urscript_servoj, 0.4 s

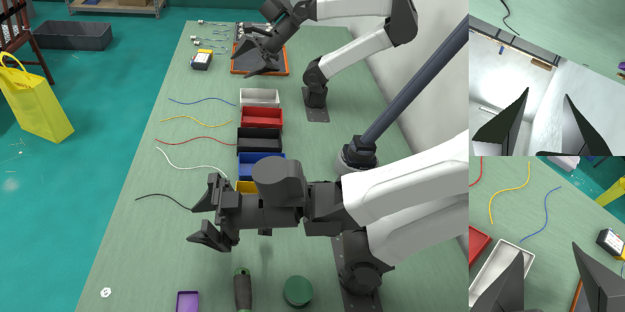R joints -20 -46 149 40 76 120, 309 -307 920, 63 3 -77, 55 -72 42, 75. L joints 7 -33 165 -25 91 14, 376 255 895, 95 -9 -29, 3 98 -22, 54. Camera 299 598 1406, 2 -72 -69, -100 -4 2
servoj([-0.3487, -0.8111, 2.6075, 0.6992, 1.3228, 2.0940]) # right
rq_move(0) # right
servoj([0.1229, -0.5833, 2.8803, -0.4283, 1.5964, 0.2374]) # left
rq_move(72) # left

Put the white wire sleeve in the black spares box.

servoj([0.4301, -0.1930, 2.3322, 0.0447, 1.7778, 0.2671]) # left
rq_move(126) # left
